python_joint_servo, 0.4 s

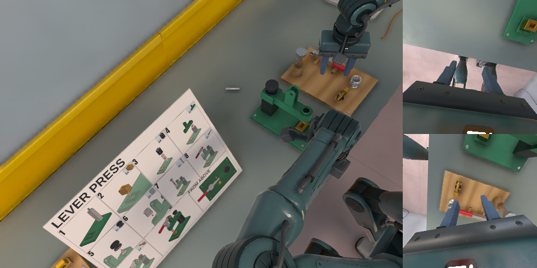R joints 130 39 -126 110 -63 73 116, 420 -176 118, 0 1 -100, 86 52 0, 50. L joints 129 37 -112 133 116 -73 86, 290 115 120, -1 0 -100, -1 -100 0, 60. Torso joints 277. Base. Camera 230 442 852, 41 -29 -87, -74 -66 -13
right.servo_j([2.271, 0.681, -2.206, 1.925, -1.103, 1.270, 2.027])
right.gripper.move(0.050)
left.servo_j([2.249, 0.653, -1.949, 2.328, 2.022, -1.272, 1.495])
left.gripper.move(0.060)
torso.move(0.277)
base.move(0.000, 0.000, 0.000)

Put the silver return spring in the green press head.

right.servo_j([2.196, 0.987, -2.172, 2.118, -1.306, 1.353, 2.267])
left.servo_j([2.247, 0.651, -1.952, 2.329, 2.017, -1.270, 1.497])
torso.move(0.279)
